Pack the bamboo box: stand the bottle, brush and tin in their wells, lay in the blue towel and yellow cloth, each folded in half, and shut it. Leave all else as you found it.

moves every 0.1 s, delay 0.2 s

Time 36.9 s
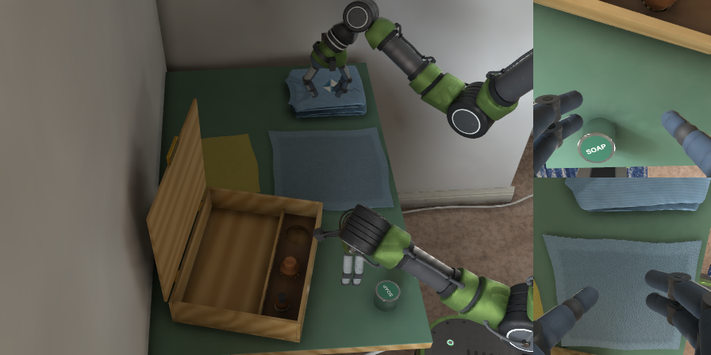C548 R540793586500600500599500516041t500470646i512529647m488529647e622769541 L551808461497600503505497600070t500544645i512457647m488457647e630779408

L533501488498506499500
L519501493
hold
L503500499
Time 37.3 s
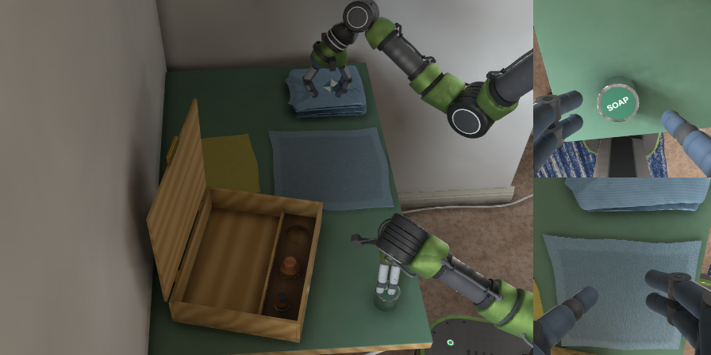C548 R540793586500600500599500516041t500470646i512529647m488529647e622769541 L567809456498600501515499599070t500544645i512457647m488457647e641779403

hold
hold
L501506499
L501514499
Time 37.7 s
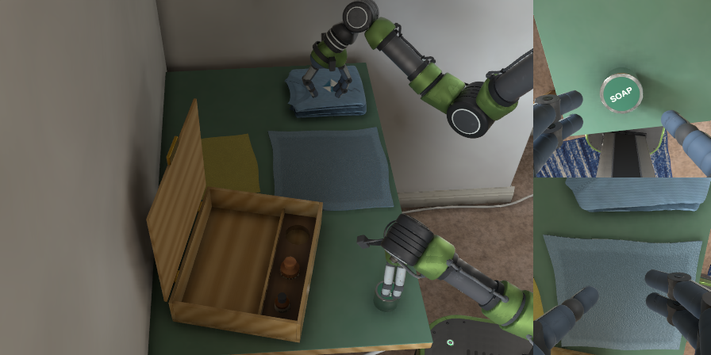C548 R540793586500600500599500516041t500470646i512529647m488529647e622769541 L568809455498600500516500599070t500544645i512457647m488457647e641779403

L501525499
L500531499
L501532499
L501529499
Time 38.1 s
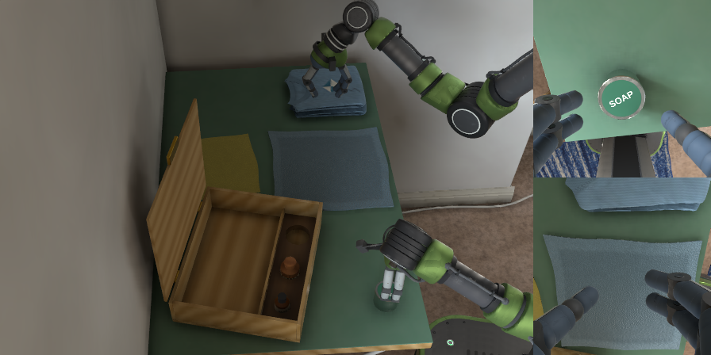C548 R540793586500600500599500516041t500470646i512529647m488529647e622769541 L568817455498600500516500599070t500544645i512457647m488457647e642779403

L501521499
L501513499
L500506499
hold
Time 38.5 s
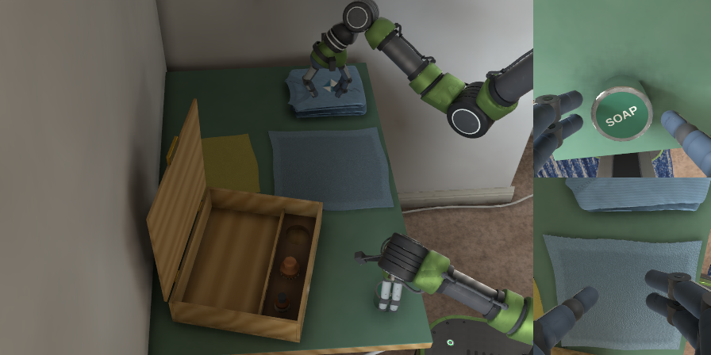C548 R540793586500600500599500516041t500470646i512529647m488529647e622769541 L568824455498600500516500599070t500544645i512457647m488457647e644779402

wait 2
Lt500496500i500504500m500504500
Lt500495500i500505500m500505500
Lt500495500i500505500m500505500
Lt500495500i500505500m500505500
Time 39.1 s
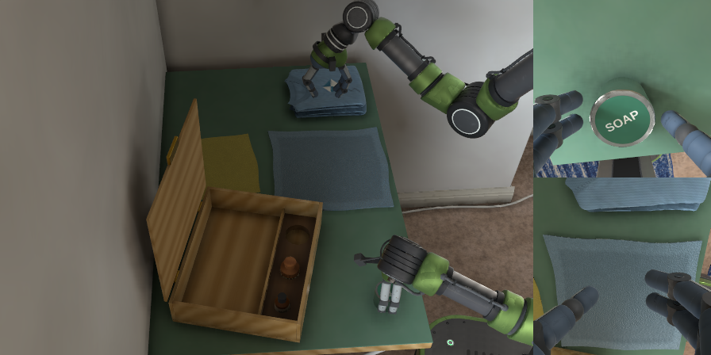C548 R540793586500600500599500516041t500470646i512529647m488529647e622769541 L568825455498600500516500599065t500541645i512460647m488460647e644779402

Lt500495500i500505500m500505500
Lt500495500i500505500m500505500
Lt500495500i500505500m500505500
Lt500495500i500505500m500505500
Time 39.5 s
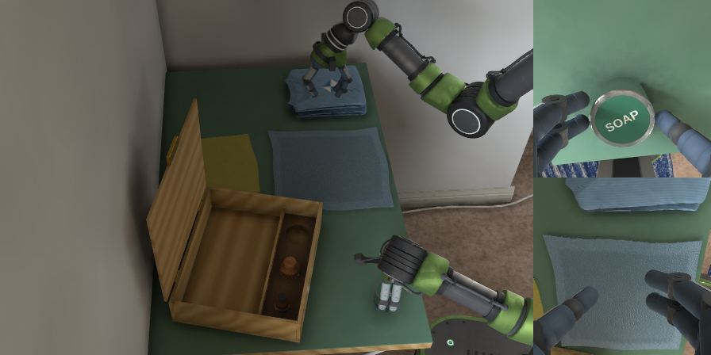C548 R540793586500600500599500516041t500470646i512529647m488529647e622769541 L568825455498600500516500599055t500537645i512464647m488465647e644779402

Lt500501500i500505500m500501500
Lt500498500i500501500m500502500
Lt500492499i500505499m500506499
Lt500486497i500508498m500509498
Lt500485497i500510498m500510498
L501495499i500511498m500512498
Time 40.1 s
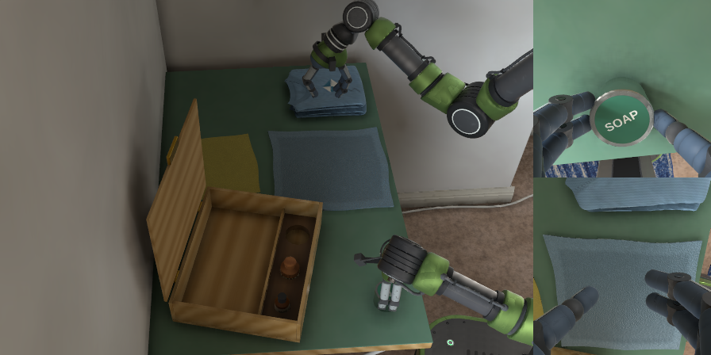C548 R540793586500600500599500516041t500470646i512529647m488529647e622769541 L568825455498600500516500599048t500533645i512468647m488468647e644779402

L501489500500501501500
L497479503
L491470508500503501500
L481462517500505500500
L472458525500507500500
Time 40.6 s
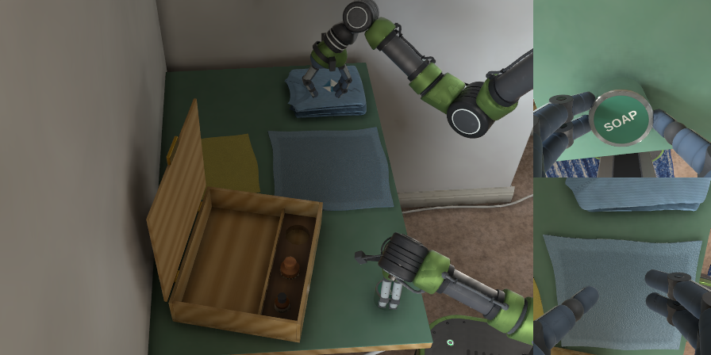C548 R540793586500600500599500516041t500470646i512529647m488529647e622769541 L567819456497600500517500599047t500533645i512469647m488468647e642779403

L464456532500509500500
L460458536500511500500
L457463539500513500500
L455470541500516500500
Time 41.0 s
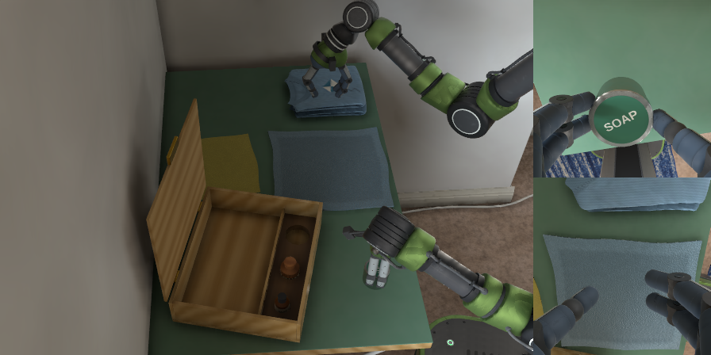C548 R540793586500600500599500516041t500470646i512529647m488529647e622769541 L558807464497600500525500597047t500533645i512469647m488468647e625779411

L452479543500518500500
L450487545501520500500
L448493546501519500500
L449497546501518500500
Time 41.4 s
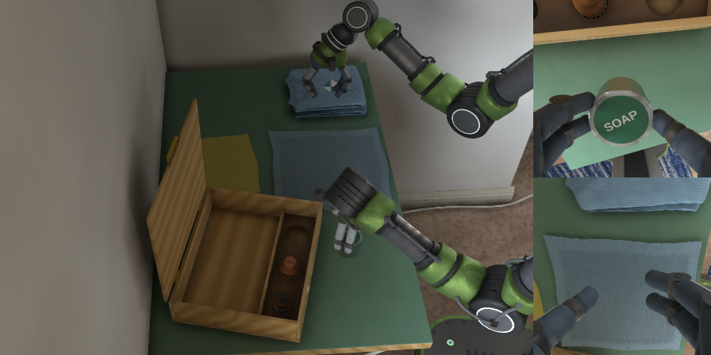C548 R540793586500600500599500516041t500470646i512529647m488529647e622769541 L542798478498600500542501591047t500533645i512469647m488468647e603772424

L454504541500516501500
L462512534500513501500
L475525522501509501500
L486535512
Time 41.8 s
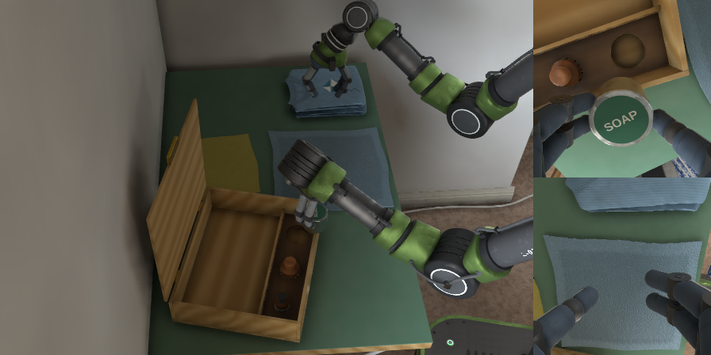C548 R540793587500600500599500516041t500470646i512529647m488529647e622769541 L525798493499600501560500580047t500533645i512469647m488468647e586760436

L495539504501502501500
L499537500
L500527499
L500518499
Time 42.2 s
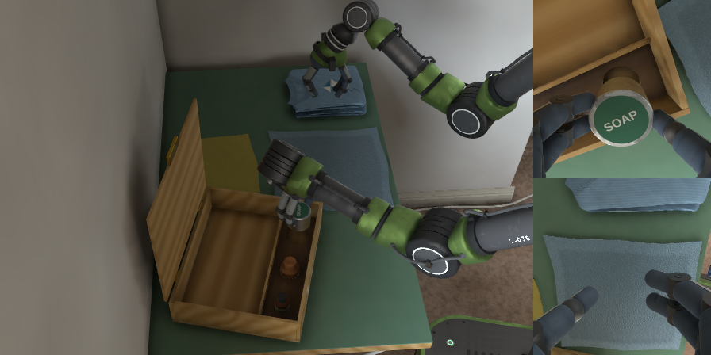C548 R540793586500600500599500516041t500470646i512529647m488529647e622769540 L520811498499600501565500576047t500533645i512469647m488468647e583757438

hold
hold
hold
hold
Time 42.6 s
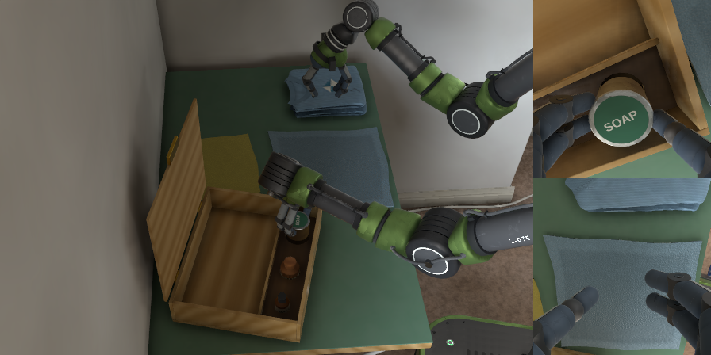C548 R540793587500600500599500516041t500470646i512529647m488529647e622769541 L519816498498600502565500576047t500533645i512469647m488468647e583757438

L501500499
L501502499
L501504499
L501505499
L501506499
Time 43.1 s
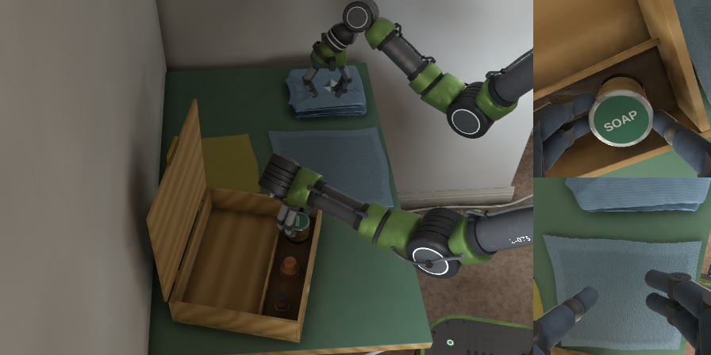C548 R540793587500600500599500516041t500470646i512529647m488529647e622769541 L519817498498600502565500576047t500533645i512469647m488468647e583757438

L501506499
L501505499
L501505499
L501505499
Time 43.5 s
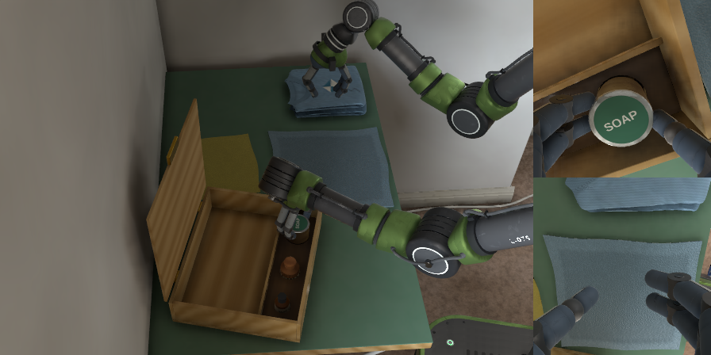C548 R540793586500600500599500516041t500470646i512529647m488529647e622769541 L519819498498600502565500576047t500533645i512469647m488468647e583757438

L501506499
L501505499
L501505499
L501505499
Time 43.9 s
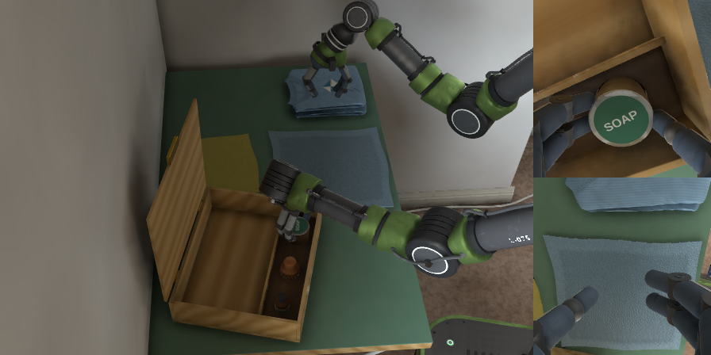C548 R540793586500600500599500516041t500470646i512529647m488529647e622769541 L519821498498600502565500576047t500533645i512469647m488468647e583756438

L501505499
L501503499
hold
L501499499
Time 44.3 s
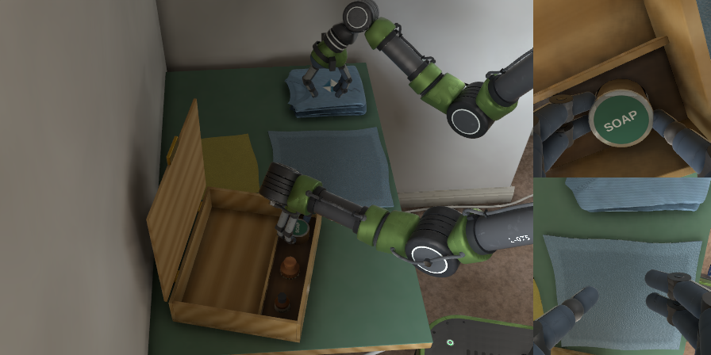C548 R540793586500600500599500516041t500470646i512529647m488529647e622769541 L519823498498600502565500576047t500533645i512469647m488468647e582756439

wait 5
Rt500496500i500504500m500504500 L501499499500501500500t500490498i500508498m500509498
Rt500489500i500511500m500511500 L501499499500503500500t500497500i500503500m500503500
Ri500511500m500511500 L501499499500502500500t500501500i500499500m500499500
L501499498500500500500t500502500i500498500m500498500
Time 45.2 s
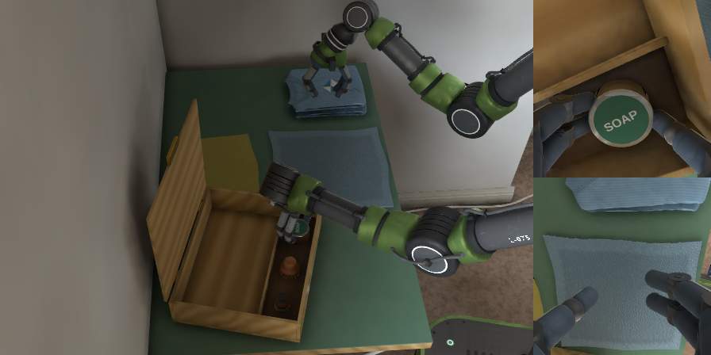C548 R540793586500600500599500516044t500469646i512530647m488530647e622769541 L519823498498600501565500576048t500533645i512468647m488468647e582756439

L501497498t500503500i500497500m500497500
L501492498500498500500t500503500i500496500m500496500
L501482499i500497500m500497500
Rt500499500 L501472500
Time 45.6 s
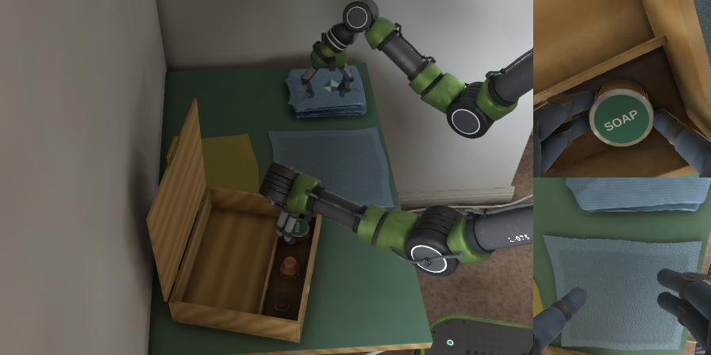C548 R540793587500600500599500516063t500460646i512540647m488540647e622769541 L519822498498600501566500576053t500536645i512466647m488465647e582756439

L501465502501504502500
R501500499 L501464505501509505500
R501501499 L502469510502517509500
R501503499 L502477516502523513500
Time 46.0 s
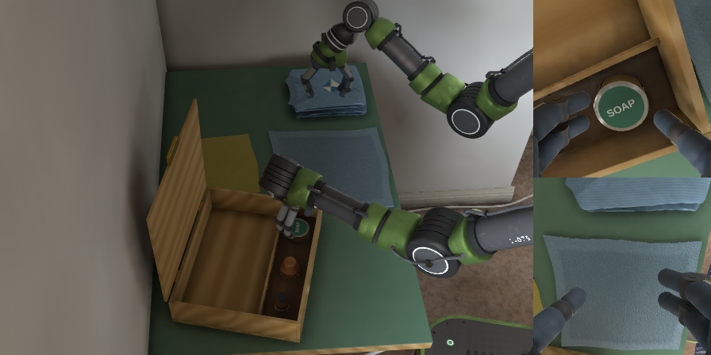C548 R540793586500600500599500516064t500459646i512540647m488540647e622769541 L519812499496600502568501574057t500537645i512464647m488463647e583757439

R501503498 L503485520503529516500
R501504498 L502491522504533518500
R501504498 L503494522504535519500
R501504498 L503495522503536519500
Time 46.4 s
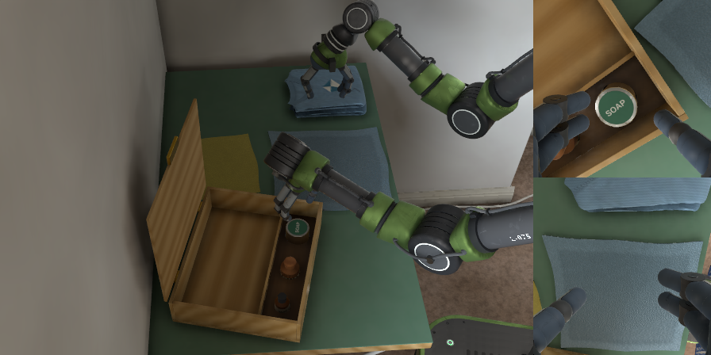C548 R540795586500600500599500516064t500459646i512540647m488540647e622769540 L519806505481598509585512551057t500537645i512464647m488463647e585757441

R501504498 L504495521502536519500
R501504498 L504496520502536518500
R501504499 L505497519502536518500
R501504499 L505498518501537518500
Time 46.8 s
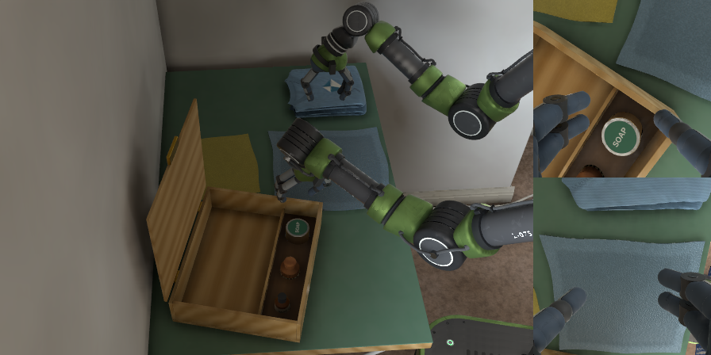C548 R540796586500600500599500516064t500459646i512540647m488540647e623770540 L520804512468592521594529518057t500537645i512464647m488463647e589758444

R502504498 L505498517500537518500
R502504498 L505498516499537517500
R502504498 L506499515498537516500
R501504499 L507499513498538516500
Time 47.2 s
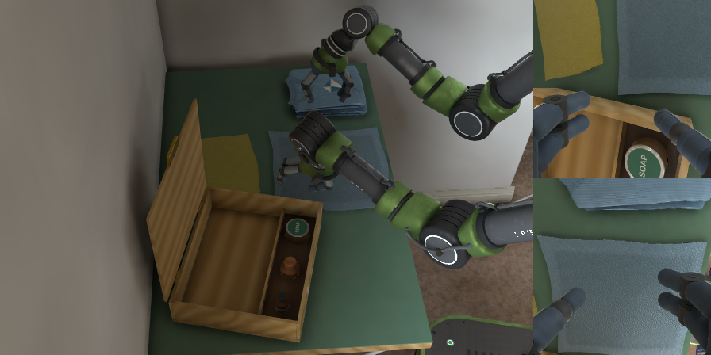C548 R540798586500600500599500516064t500459646i512540647m488540647e623770539 L521804519462585537585548479057t500537645i512464647m488463647e591759445

R501504499 L508499512497538516500
R501504498 L508499510496538515500
R501504498 L509499509495538514500
R501504498 L509499508494538514500
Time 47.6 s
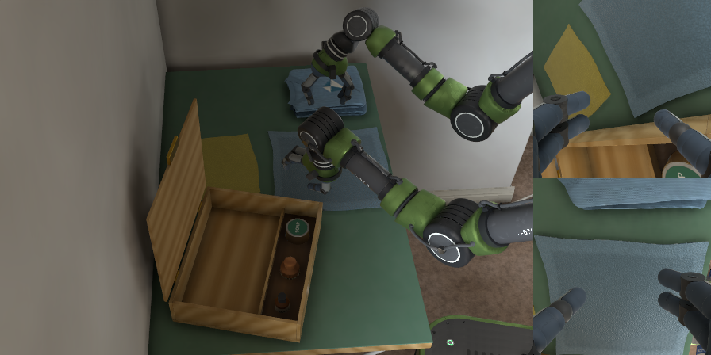C548 R540800586500600500599500516064t500459646i512540647m488540647e624770539 L523804524466579551558560445057t500537645i512464647m488463647e594760446

R501504498 L510499507494538513500
R502504498 L510500506493538513500
R502504498 L510501504491538512500
R502504499 L511502503490538512500
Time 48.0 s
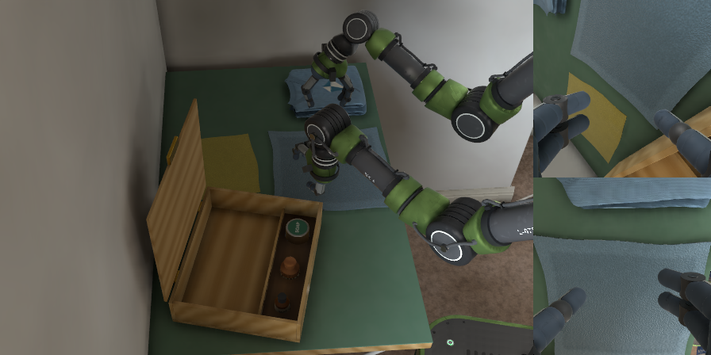C548 R540802586500600500599500516064t500459646i512540647m488540647e624771538 L526804528480579558514561422057t500537645i512464647m488463647e595760447

R501504499 L512502503489537511500
R501503499 L513503502489537511500
R501503498 L513503501488537511500
R501503498 L513503500487537511500
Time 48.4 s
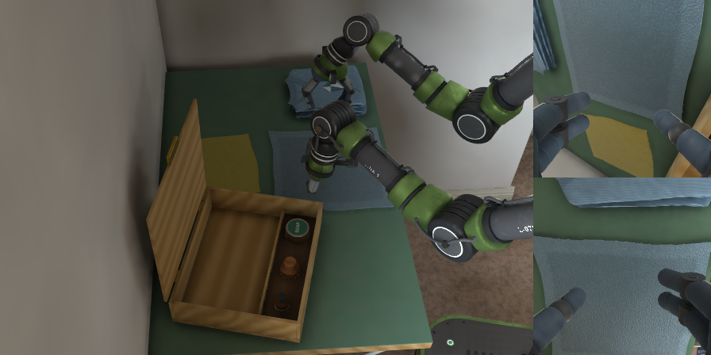C548 R541803586500600500599500516064t500459646i512540647m488540647e625771538 L529805529492583555476552418057t500537645i512464647m488463647e596759449

R501504498 L514502500486537510500
R501504498 L514502500485537510500
R501504498 L515502500484536510500
R502504498 L515502500483536510500
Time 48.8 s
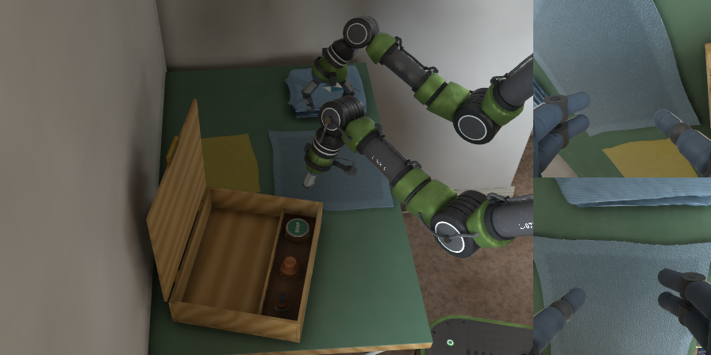C548 R541805585500600500599500516064t500459646i512540647m488540647e625771538 L534806529505591540433533433057t500537645i512464647m488463647e598759452

R502504499 L515501500483535510500
R502504499 L515501499483535510500
R501503499 L515501499484533509500
R501503498 L514501498485530509500
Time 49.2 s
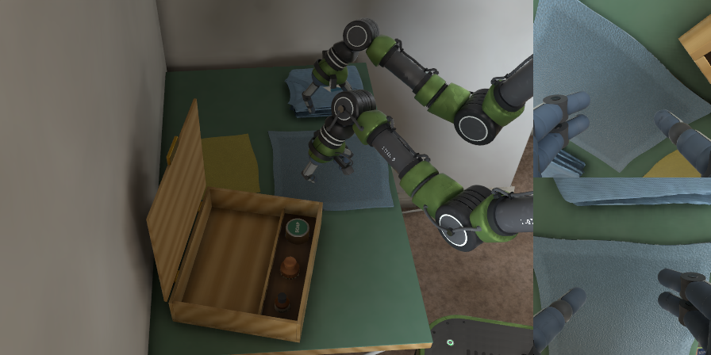C548 R541806585500600500599500516064t500459646i512540647m488540647e626772537 L539807529507597521411515457057t500537645i512464647m488463647e601759455

L511501499488524507500
R501501498 L508501499491517505500
L505500499495509503500
hold
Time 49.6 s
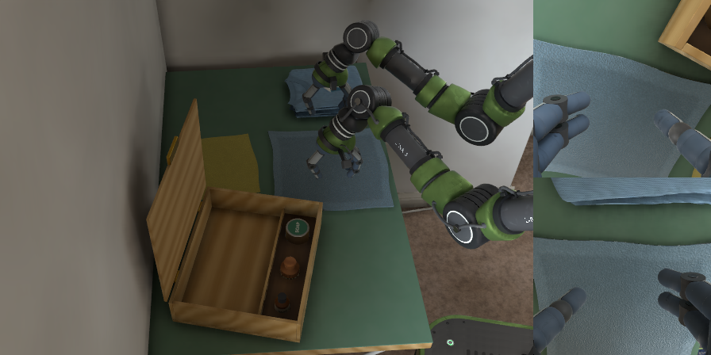C548 R541808585500600500599500516064t500459646i512540647m488540647e626772537 L543808529502600503401502488057t500537645i512464647m488463647e605759456

hold
hold
R501506499 L501507498t500504500i500496500m500497500
R501515499 L501515498
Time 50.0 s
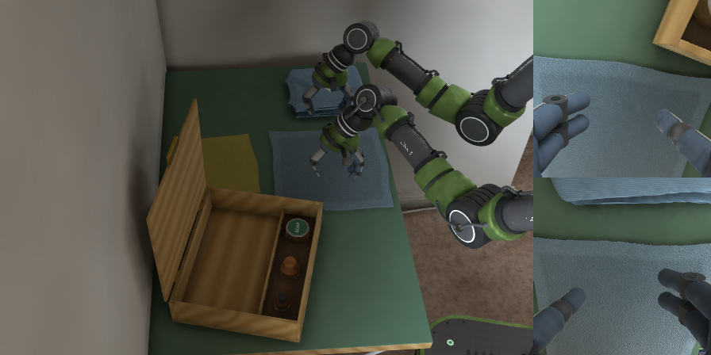C548 R541808585500600500599500516064t500459646i512540647m488540647e626772537 L543808529500600500400500493057t500537645i512464647m488463647e605760456

R502529499 L502529498t500503500i500497500
R502538499 L502539498
R502543499 L502544498
R502542498 L502543498
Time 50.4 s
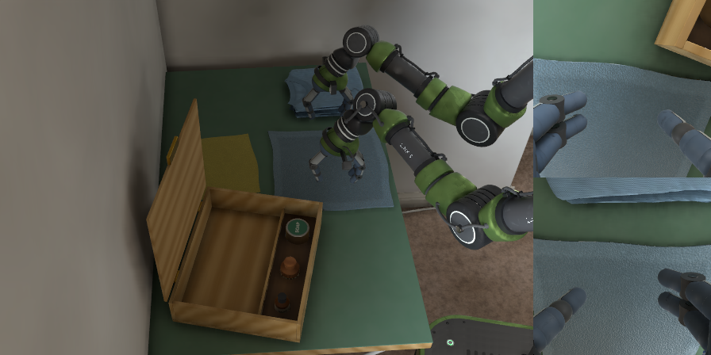C548 R541814585500600500599500516064t500459646i512540647m488540647e627772536 L543814528500600500400500493063t500541645i512460647m488461647e606760455

R501535498 L501535499
R501527498 L501527499
R501517499 L501517499
R501510499 L501510498
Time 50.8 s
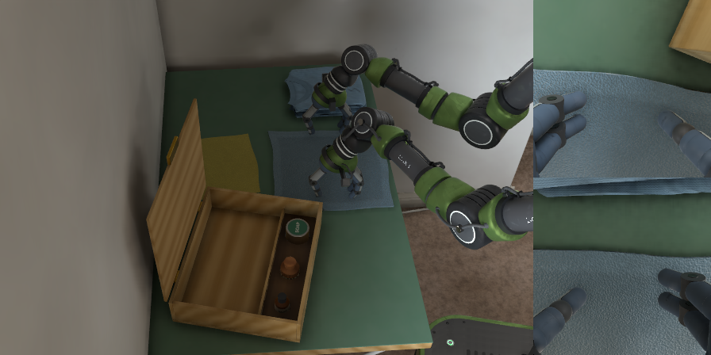C548 R542829585500600500599500516064t500459646i512540647m488540647e628773535 L544829528500600500400500493063t500541645i512460647m488460647e605759456

hold
hold
L501501499
hold
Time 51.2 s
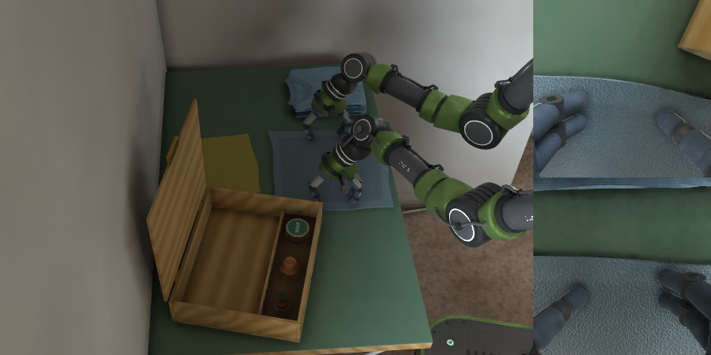C548 R542831585500600500599500516064t500459646i512540647m488540647e628773535 L544831528500600500400500493063t500541645i512460647m488461647e605759456

hold
Rt500504500i500496500m500496500 Lt500496500i500504500m500504500
Rt500505500i500495500m500495500 Lt500495500i500505500m500505500
R501501499 L501502499500500500500
Rt500505500i500495500m500495500 Lt500495500i500505500m500505500
R500502499t500505500i500495500m500495500 Lt500495500i500505500m500505500
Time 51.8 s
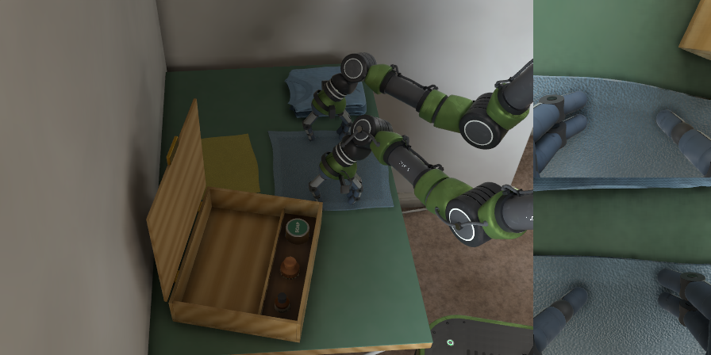C548 R542831585500600500599500516059t500462646i512538647m488539647e628773535 L544831528500600500400500493059t500538646i512462647m488462647e605759456

Rt500505500i500495500 L500502498500500500500t500495500m500505500
R500501499500500500500t500505500i500495500m500499500 Lt500495500i500501500
Rt500506500i500495500 Lt500495500m500505500
Ri500495500 Lt500495500
